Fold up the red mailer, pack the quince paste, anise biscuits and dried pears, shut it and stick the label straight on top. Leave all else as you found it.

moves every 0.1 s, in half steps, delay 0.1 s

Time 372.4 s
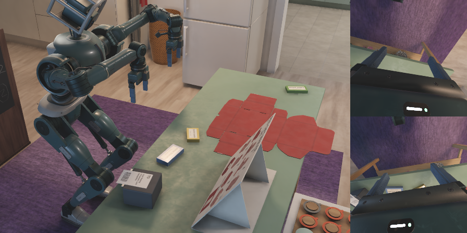C533 R461724631500600500539499592110e410680578 L500724726500600500538500593110e470681793

hold
R500496500 L500496500
R500486500e500486500 L500486500e500486500
R500474500e500472500 L500474500e500472500
R500464500e500462500 L500464500e500462500
R500454500e500458500 L500454500e500458500
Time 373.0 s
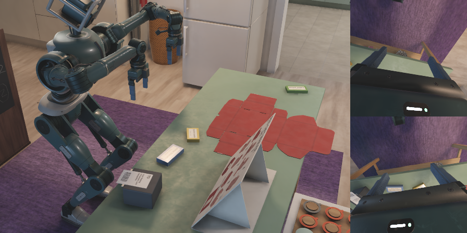C533 R461718631500600500539499592110e410674578 L500718726500600500538500593110e470676793

R500446500e500454502 L500446500e500456498
R500452500e500458502 L500454500e500458500
R500462500e500462500 L500464500e500462500
R500464500e500462500 L500464500e500462500
R500466500e500462500 L500464500e500462500
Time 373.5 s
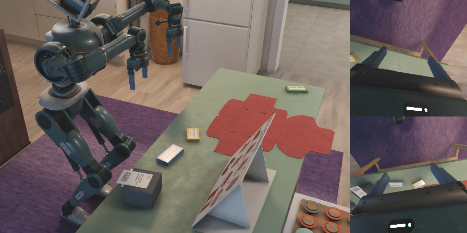C533 R461707631500600500539499592110e410665578 L500707726500600500538500593110e470667793

R500464500e500462500 L500462500e500462500
R500462500e500462500 L500460500e500462500
R500460500e500462500 L500460500e500462500
R500462500e500462500 L500462500e500462500
R500462500e500462500 L500464500e500462500
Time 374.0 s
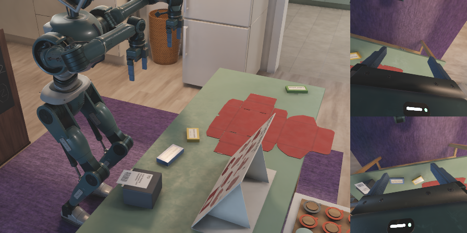C533 R461696631500600500539499592110e410654578 L500696726500600500538500593110e470656793

R500464500e500462500 L500464500e500462500
R500464500e500462500 L500464500e500462500
R500466500e500464498 L500466500e500464500
R500472500e500466498 L500474500e500466502
R500486500e500480498 L500486500e500478502
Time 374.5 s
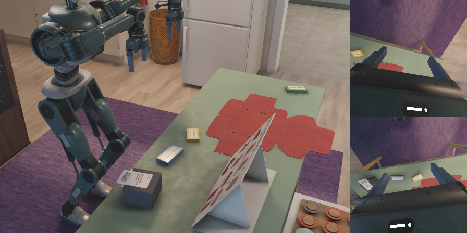C533 R461686631500600500539499592110e410644578 L500686725500600500538500593110e470646793

hold
hold
hold
hold
hold
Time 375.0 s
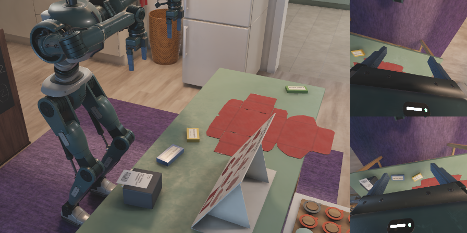C533 R461685631500600500539499592110e410641578 L500685726500600500538500593110e470643793

hold
R501500506504502501500
R498504516510504502500
R496506528514506503500e502502500
R495506538520508503500
R495506550528512504500e499504498
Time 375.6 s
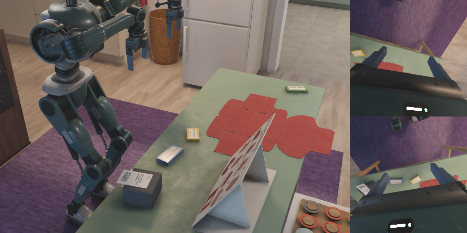C533 R460686637499599511543491590110e411643577 L500685726500600500538500593110e470643793

R495504558533516508500e499504498
R494500569537518511500e502508499
R495494577542522514500e504512499
R496486581547528519500e502510499
R499476584552534524500e501514496
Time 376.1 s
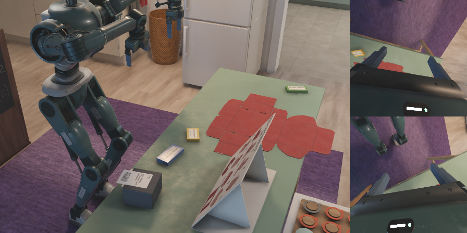C533 R459686654494590543560469574110e411644577 L500685726500600500538500593110e470643793

R505466585555540527500e501516496
R514456581558544534500e501516496
R524446575558548540500e503518497
R537440564559552545500e503520497
R550438551560556551500e501520496
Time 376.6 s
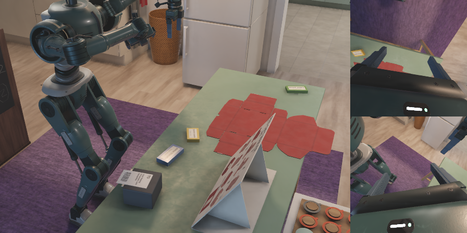C533 R464673678500549587594470517110e412649577 L500685726500600500538500593110e470643793

R567440532560560559500e501520496
R581448513561564565500e501522496
R592464493560566569500e501522496
R601484472557568573500e502522499
R603508454556568579500e502524499
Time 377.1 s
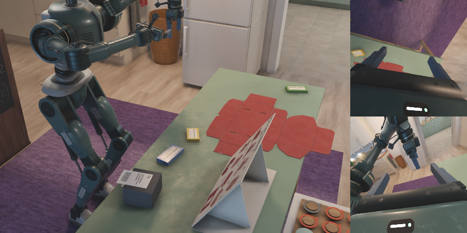C533 R484661680535511593588530464110e413653576 L500685725500600500538500593110e470643793

R598536439553568580500
R588562428549570581500
R571582422545570580500
R551598423541566579500e504524501
R528608431536564576500e507526504
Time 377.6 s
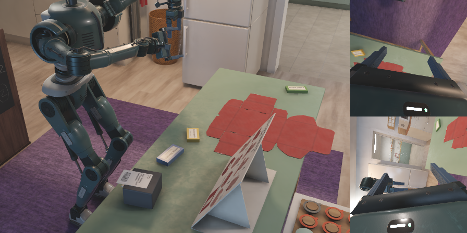C533 R507676662578518560510591460110e413658576 L500685726500600500538500593110e470643793

R503614441528560574500e507520504
R481612450523554571500e509518506
R462608458517550568500e509518504
R447602465511548566500e511514507
R433594470508544563500e509514506
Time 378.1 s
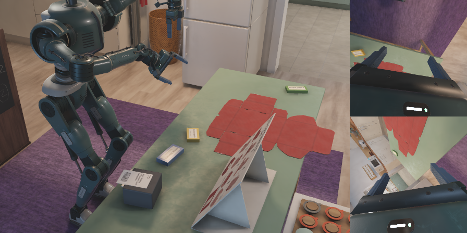C533 R503707648574562526436577497110e415664577 L500685725500600500538500593110e470643793

R425584477504538561500e510514509
R420570482500534555500e510512509
R418556483496528552500e507512506
R419546487495524548500
R425536489494520542500
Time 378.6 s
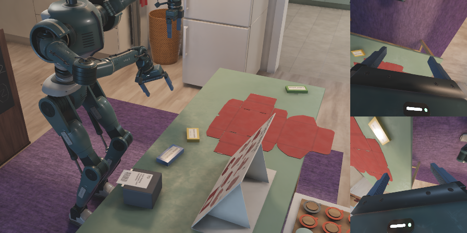C533 R480728642533594507408530527110e417668578 L500685725500600500538500593110e470642793

R430526490493516537500
R440518492495514532500e503508503
R452512495494510525500e503512503
R462508495495508519500e501512502
R474502496497506514500
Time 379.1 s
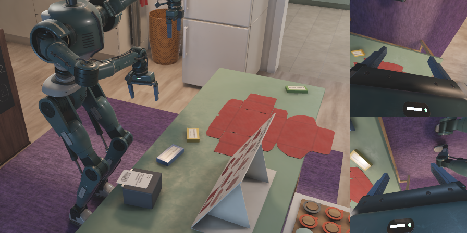C533 R464732640507600500407506537110e418671579 L500685725500600500538500593110e470643793

R484502496498502508500
R494502499499500504500
hold
hold
B502501500
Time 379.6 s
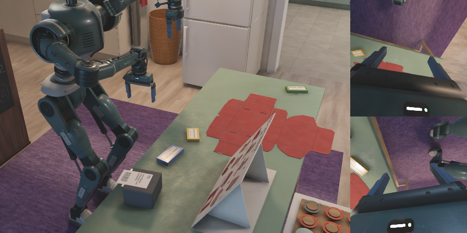C533 R462733639503600499408503538110e418671579 L500685726500600500538500593110e470642793

B508503499
B516507499
B526512498
B534516498
B542519497
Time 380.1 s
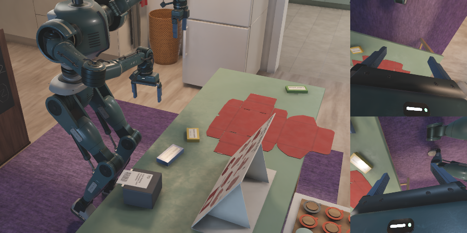C533 R471733639503600499408503539110e425671579 L509685725500600500538500592110e477642793

B548522496
B553524496
B557526496
B560527496
B561528495
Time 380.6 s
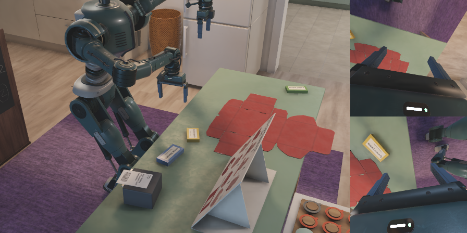C533 R502733639503600499408503540110e453671580 L541685724500600500539500592110e508642792

B560528495
B558527496
B555525496
B551523496
B545520497
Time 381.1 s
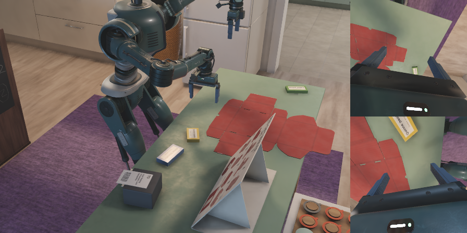C533 R536733638503600499409503542110e487671580 L577685723500600500541500591110e546642791

B538517497
B530514498
B522510498
B513506499
hold
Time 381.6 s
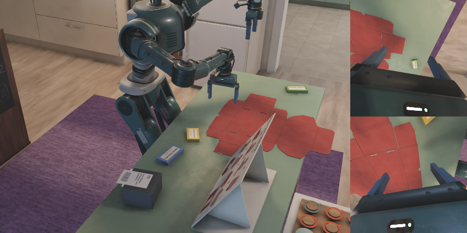C533 R555733637502600499409503542110e508671579 L597686721499600500542500591110e570642790

hold
R498504500 L499528467499500498500 B500500500
R499512498 L503558433497500495500
R501516496 L506570419
R499512498 L504566419497502495500
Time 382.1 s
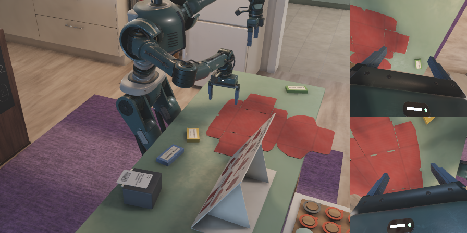C533 R555735637503600499409503542110e508672579 L598695710502600500542500591110e575643782

R498510500 L502564420497502493500
R498512500 L504566421497500495500e530504431
R499514498 L506568421495500495500
R499514498 L506566421
R498512500 L504566421497500495500
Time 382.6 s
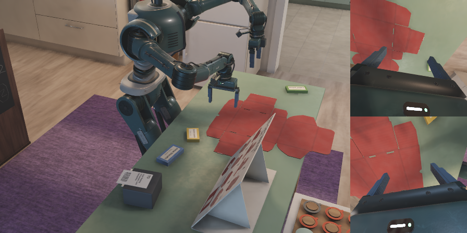C533 R555738636503600499409503542110e508674579 L599713688506600498543500591110e584646762

R498512500 L504566421496500493500
R499512498500502500500 L504568421
R500512498 L504566421497502495500e509528416
R500512498 L504564423497502495500
R498510500 L504556431495500495500
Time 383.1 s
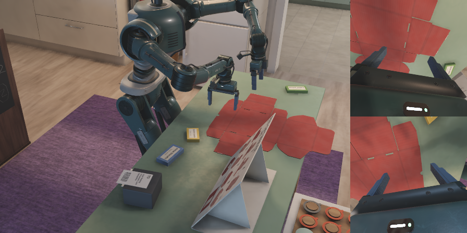C533 R555741636503600499410503543110e507675579 L600730669510599496543499590110e588652745

R498508500 L504536458
L502516482499500498500
L501504494
hold
hold
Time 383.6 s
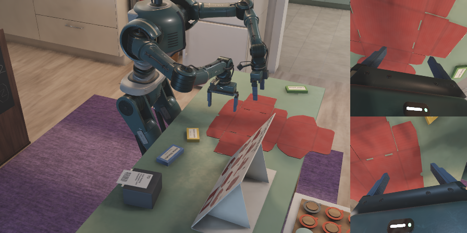C533 R554743636503600499410503543110e507676579 L601737661512599494543500590110e588658734

hold
R500532500 L511536490
R500564502 L520572478
R500578502500502500500 L523586472
R500574500 L520582474e489550458
R498562500e502526511 L517578479500498498500e487546460
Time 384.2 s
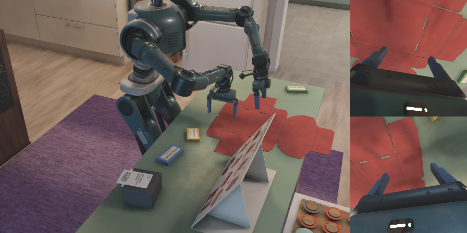C533 R554754636502600499410503544110e507682580 L604749657512599494543500590110e587666728

R500548500 L514568483
R500540502 L509556490
R500532500 L503544497
R500518500 L500526500
R500518500500502500474 L500528502
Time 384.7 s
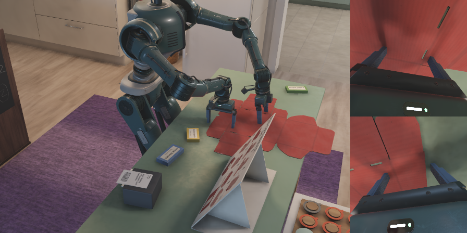C533 R554765636502600499410503544109e508687583 L607764653513599494542500591110e583677720

R502518499
R505518497
R505520497
R507520496
hold
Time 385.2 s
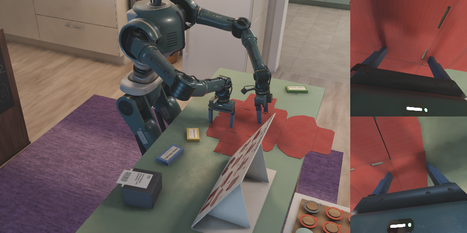C533 R554765636503600498410503544089e508687583 L607764653513599494542500591110e584677721

R510518494
R510516494504500507500
R510510494509500516504
R512506493513500525500
R512504493516500530500
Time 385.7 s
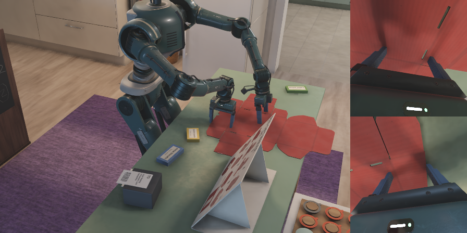C533 R554765636496600502410495544089e508687583 L607764653514599494542500591110e584677721

R512502493517502533500
R512500493517502535500 L498528501
R512500493518502537500
R512500493516502537500
R512502493515502532500
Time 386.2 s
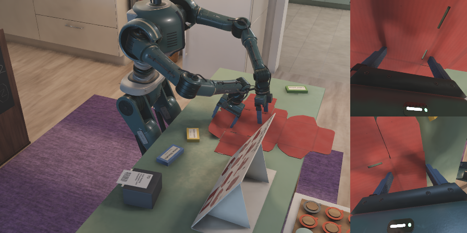C533 R555761635466593516416463540086e513688588 L608764653514599494542500591110e584677721

R512504493512502527500
R510508494507502516500
hold
R505514495501502502500
hold
hold
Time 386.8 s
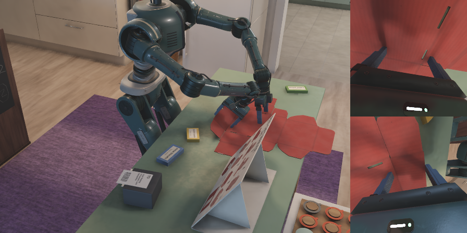C533 R556759635453585523423448537084e518690594 L608764653514599494542500591110e584677721

R496510499493502488520e487488478 L498530501
R487508503486502472500e471478458
R487510505485502468500
R494516501485502468500
R498520500483500467500
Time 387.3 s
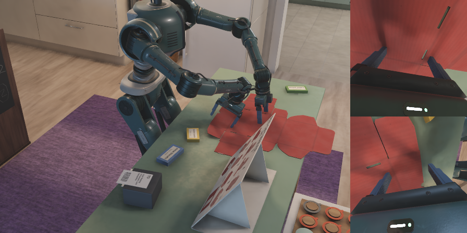C533 R554760636472595514415469542104e512686586 L608764653513599494542500591110e584677721

R500520500483500467500
R500522502485500468500
R500522500486500470496
R509512496490500479500
R518500492
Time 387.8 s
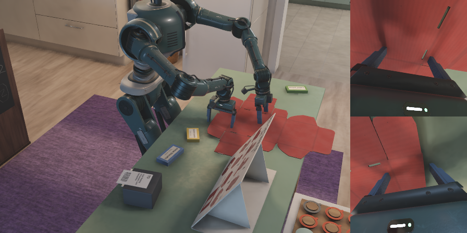C533 R553765636502600499410502544100e508687582 L608764653513599494542500591110e584677721

R519486490500500498500
R514474493
R514468493
R516468491
R523470489e510476500
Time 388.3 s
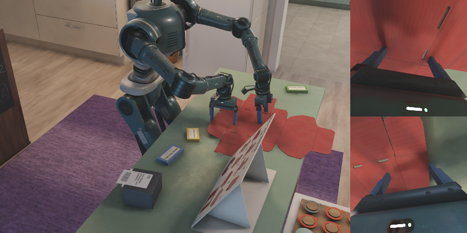C533 R557759635504600498410504544101e508683581 L608764653513599494542500591110e584677721

R528470486
R537472482
R544476479
R551482477
R558488472
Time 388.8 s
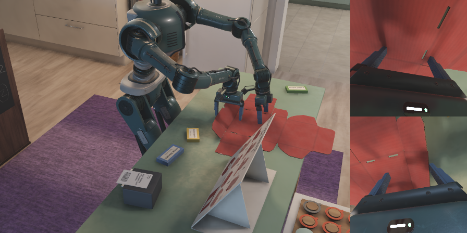C533 R563752632503600499410503544103e510679582 L608764653514599494541500591110e584677721

R560498471
R558506470
R556518472
R554526471
R549538474
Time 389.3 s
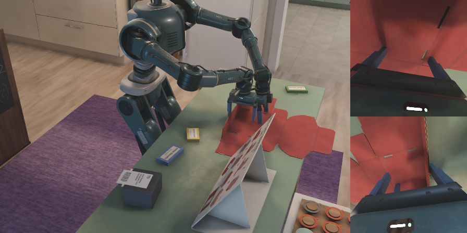C533 R578751624503600499410503544101e516679587 L608764653514599494541500591110e584677720

R542544479
R525532487
R512518494
hold
R502508499
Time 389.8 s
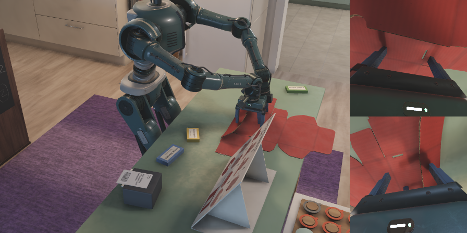C533 R584756621502600499410502544102e518682591 L608764653514599494541500591110e583677720

R477484511e487480478
R447458525
R424458536
R419466539498502500460
R444460522500510500460
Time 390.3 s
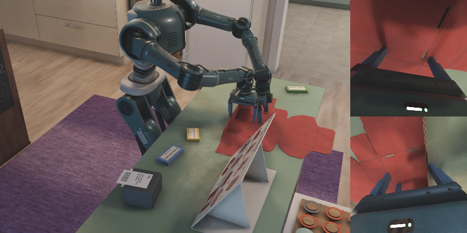C533 R574749626504600498410505544100e513677584 L608764653514599494541500591110e584677721

R475448500502518500460
R496462483502526499460
R509486471503532497468
R514498466501536494500
R516500467501536494500e488496491
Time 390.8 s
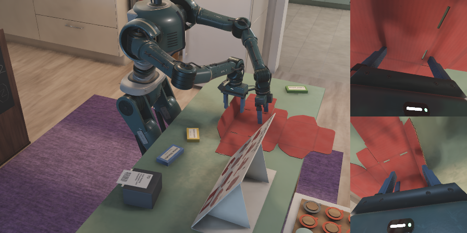C533 R567739625507600498423507563059e507674578 L608764653514599494541500591110e584677721

R515500469501536494500e488496491
R516502467501536494500e488496491
R516504467501536494500
R518504467502536492500
R520506468504534493500
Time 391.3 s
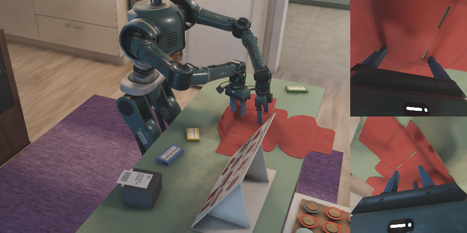C533 R570739617512599496447510584050e504673576 L608764653514599494541500591110e584677721

R522506468504534493500
R524508469504534491500
R526510469504534491500
R526510467506536491500
R528510469507534489500
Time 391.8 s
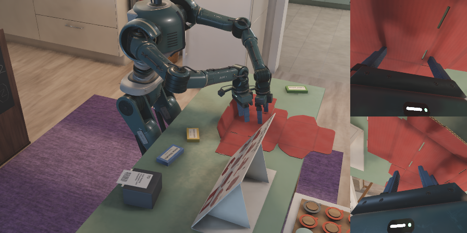C533 R576740608519598494478510597050e502675575 L608764653514599494541500591110e584677721

R530512470507534489500
R530516470507534489500
R532516470507534487500
R532516468507532487500e501508502
R534516469509532488500e501506502
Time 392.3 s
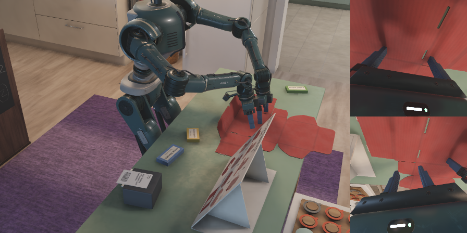C533 R583743600527596493512504599050e501679575 L608764653513599494541500591110e584677721

R533516471509532488500
R531516472507532487500
R529514474507530487500
R521510482504518493500
R510506492502508499500
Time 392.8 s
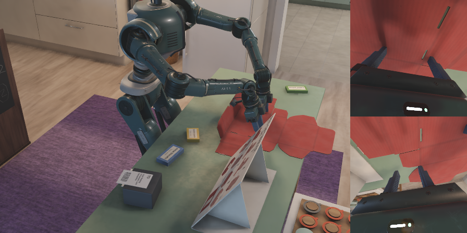C533 R591746592536593490541494591050e501682576 L608764653513599494541500591110e584677720

hold
R502504499500500500500
hold
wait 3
R505506497
hold
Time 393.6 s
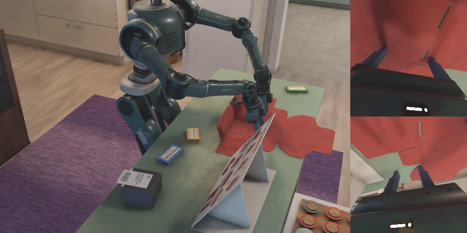C533 R592747592537592490544492589050e502682577 L608764653514599494541500591110e584677720

R504506499
hold
hold
R512536493
R522568487500498500500
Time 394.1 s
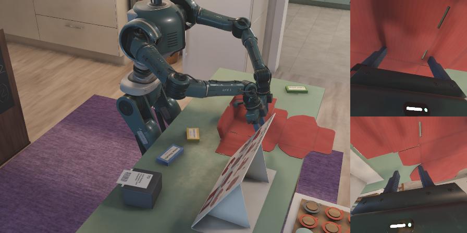C533 R592748591537592490544492589050e502682577 L608764653514599494541500591110e584677720

R522576487
R516566491500498500500
R509554496
R506538499
R508518510e510502509
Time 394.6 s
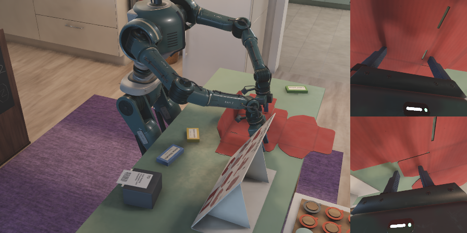C533 R596764589537592490543492590050e506691583 L608764653514599494541500591110e584677721

R514508520
R513500522
R509490512
R506480510
R508476510
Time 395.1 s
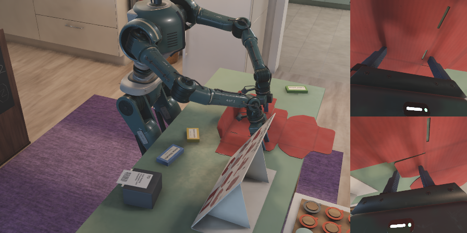C533 R597763591536592489543494590051e508690584 L608764653514599494541500591110e584677721

R509476514
R510474517
R513472524
R516472528504498499500
R520472537513498495500
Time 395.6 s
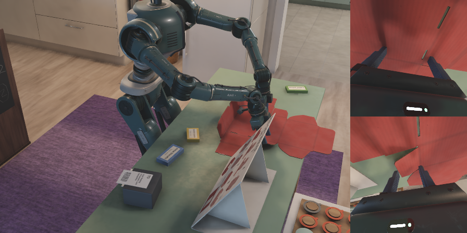C533 R598755593536592489543494590052e508687583 L608764653514599494541500591110e584677721

R523474544523498489500
R526482549527498488500
R527492553530498486500e498506500
R530504558532498485500e497516503
R528520556534498487500
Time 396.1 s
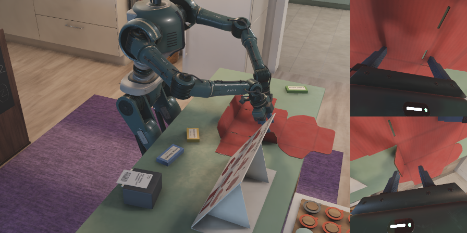C533 R603745603546589506542473587050e508685582 L608764653514599494541500591110e584677720

R525536551536498488500
R523548542534498485500
R525538541533500483500
R517536533528500486500
R510526517518500492500
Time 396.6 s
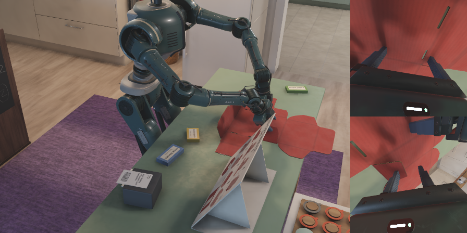C533 R609754617557575533534442574050e506698587 L608764653514599494541500591110e584677721

R505508503504500499500
R498478489488500506500
R489454475475500513500
R486442462470500516500
R479444456470500516500e505440477
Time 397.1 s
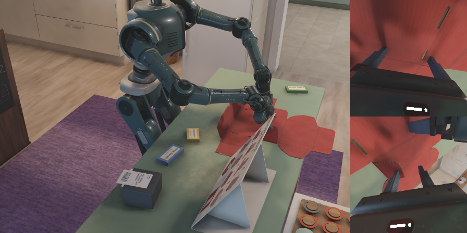C533 R608748614554581525537451579050e507694585 L608764653514599494541500591110e584677720

R453454446471500518500e481442465
R426468440475498519500
R406488443484496523500
R398502452492496527500
R395510455494496527500
